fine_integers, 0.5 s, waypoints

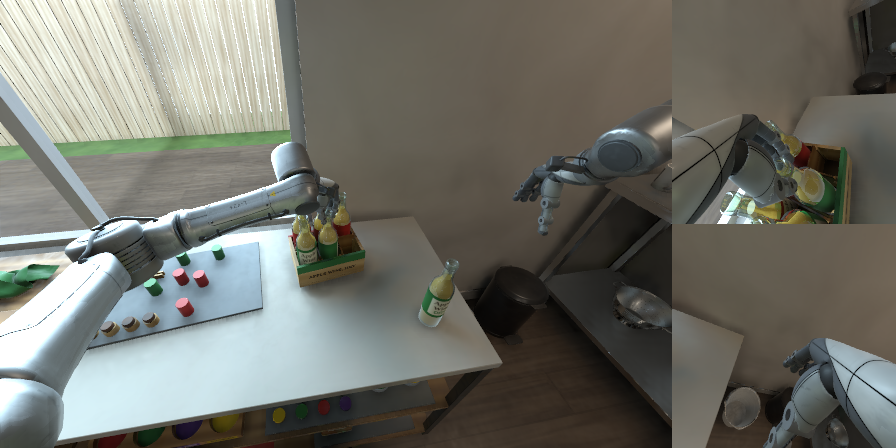R 606 -434 1132, 0 1 -100, 98 -20 -1, 104, tips 9 -10 133, 25 112 135, 7 113 135, -11 113 131. L 708 30 1033, 0 -1 -100, -90 44 0, 19, tips 15 -31 134, 26 -67 135, 7 -67 135, -11 -46 60. Base. Camera 141 -1 1487, 76 1 -65, 1 -100 0
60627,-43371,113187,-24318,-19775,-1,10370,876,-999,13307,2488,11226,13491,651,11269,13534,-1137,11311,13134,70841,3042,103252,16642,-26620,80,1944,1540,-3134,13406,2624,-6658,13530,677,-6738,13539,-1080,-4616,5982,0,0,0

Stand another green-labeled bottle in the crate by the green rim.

60612,-43369,113206,-24323,-19780,-3,10370,877,-993,13308,2491,11221,13493,655,11266,13535,-1140,11305,13136,70809,3068,103297,16643,-26611,55,3533,1397,-2282,13426,2556,-7744,13556,670,-7710,13566,-1080,-4416,6482,14,-18,-1
